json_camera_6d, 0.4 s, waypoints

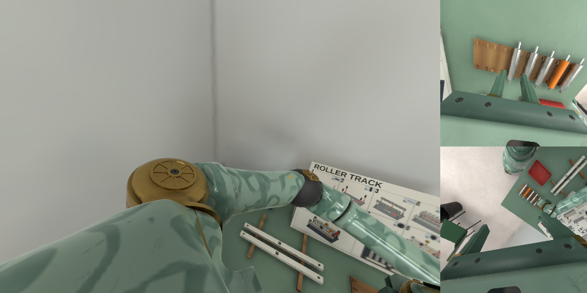R 362 147 -73, 0 85 53, -31 -50 81, 110. L 415 437 368, -1 85 52, -52 45 -73, 31. Base. Head 72 32. Camera 1443, 0 -85 -52
{"right": {"position": [0.362, 0.147, -0.073], "rotation": [-0.950, 0.166, -0.265, -0.313, -0.499, 0.808], "gripper": 0.110}, "left": {"position": [0.415, 0.437, 0.368], "rotation": [0.857, 0.275, -0.437, -0.516, 0.447, -0.731], "gripper": 0.031}, "base": [0.000, 0.000, 0.000], "head": [1.252, 0.553]}

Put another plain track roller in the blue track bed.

{"right": {"position": [0.362, 0.147, -0.073], "rotation": [-0.950, 0.165, -0.265, -0.313, -0.499, 0.808], "gripper": 0.110}, "left": {"position": [0.419, 0.461, 0.378], "rotation": [0.851, 0.272, -0.449, -0.525, 0.447, -0.724], "gripper": 0.031}, "base": [0.000, 0.000, 0.000], "head": [1.251, 0.553]}
